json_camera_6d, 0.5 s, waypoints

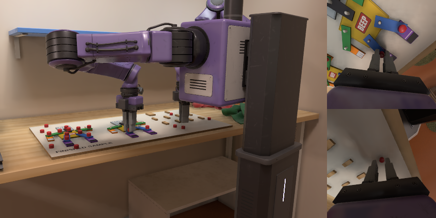R 84 41 1193, -1 98 19, 21 19 -96, 24. L -129 71 1105, -2 98 20, 85 12 -52, 15. Base. Camera 321, 1 -98 -19
{"right": {"position": [0.084, 0.041, 1.193], "rotation": [0.977, -0.031, 0.211, 0.213, 0.188, -0.959], "gripper": 0.024}, "left": {"position": [-0.129, 0.071, 1.105], "rotation": [0.534, -0.155, 0.831, 0.845, 0.119, -0.521], "gripper": 0.015}, "base": [0.000, 0.000, 0.000]}

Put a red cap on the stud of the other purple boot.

{"right": {"position": [0.082, 0.058, 1.196], "rotation": [0.977, -0.031, 0.211, 0.213, 0.188, -0.959], "gripper": 0.023}, "left": {"position": [-0.129, 0.072, 1.105], "rotation": [0.533, -0.156, 0.831, 0.846, 0.119, -0.520], "gripper": 0.030}, "base": [0.000, 0.000, 0.000]}
